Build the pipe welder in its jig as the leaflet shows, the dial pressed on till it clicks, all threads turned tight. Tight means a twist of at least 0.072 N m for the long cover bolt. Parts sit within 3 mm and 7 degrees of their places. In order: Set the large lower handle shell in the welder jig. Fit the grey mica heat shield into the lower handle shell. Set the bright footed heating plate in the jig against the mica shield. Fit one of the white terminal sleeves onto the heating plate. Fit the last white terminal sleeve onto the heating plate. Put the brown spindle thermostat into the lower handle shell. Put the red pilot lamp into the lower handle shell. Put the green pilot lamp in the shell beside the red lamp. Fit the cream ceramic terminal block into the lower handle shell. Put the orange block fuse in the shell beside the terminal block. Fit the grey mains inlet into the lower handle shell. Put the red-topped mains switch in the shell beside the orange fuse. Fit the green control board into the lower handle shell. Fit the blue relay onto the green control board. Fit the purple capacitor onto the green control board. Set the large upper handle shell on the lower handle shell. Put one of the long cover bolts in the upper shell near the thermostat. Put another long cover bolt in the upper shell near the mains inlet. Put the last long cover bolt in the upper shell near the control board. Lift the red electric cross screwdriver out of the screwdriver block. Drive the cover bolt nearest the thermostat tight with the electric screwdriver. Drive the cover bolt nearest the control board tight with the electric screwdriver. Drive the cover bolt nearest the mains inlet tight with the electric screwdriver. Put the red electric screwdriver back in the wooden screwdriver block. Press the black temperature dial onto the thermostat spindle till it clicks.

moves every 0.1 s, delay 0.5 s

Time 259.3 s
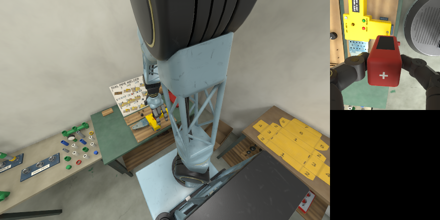C551 R482657374500600504558504419035t500470674i530595676m500528677r470594677e505504296

R512495529500503500500
R517497542500504500500
R521496550500505500500
R523496553500506500500
R522496553501506500500
R521496549501505500500
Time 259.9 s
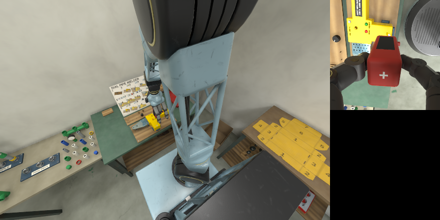C551 R484655379500600504557504418035t500470674i530595676m500528677r470594677e505504296

R519496542501505500500
R513499530
R507503517501502500500
R503505507
R501506502
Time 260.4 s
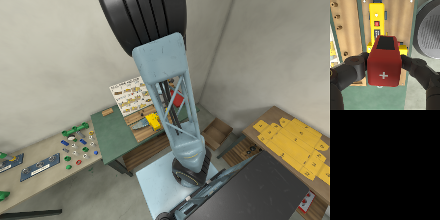C551 R495653404500600504548503413035t500470674i530595676m500528677r470594677e491510311

R500506500
R500505499
hold
hold
hold
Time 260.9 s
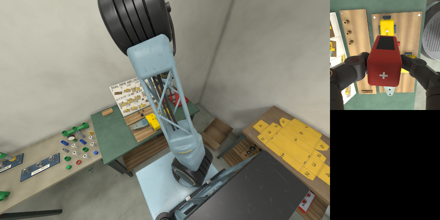C551 R499655416500600504545504411035t500470674i530595676m500528677r470594677e486515322

R500499499
R500500499
R500501499
R500502500
R500502500
R500502500
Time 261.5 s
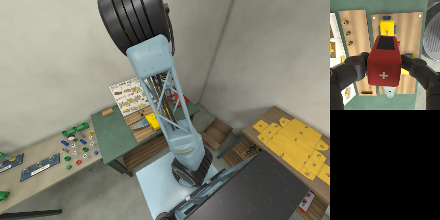C551 R499657416500600504545504411035t500470674i530595676m500528677r470594677e486516323

R500503500
R500505500
R500507500
R500508499500500500500
R500508499
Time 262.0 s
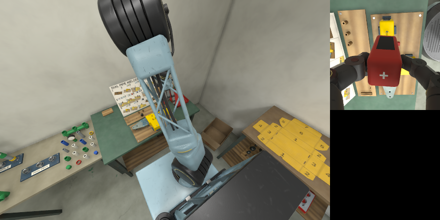C551 R499658415500600504545504411035t500470674i530595676m500528677r470594677e485516323

hold
hold
R499508499
hold
R500508499
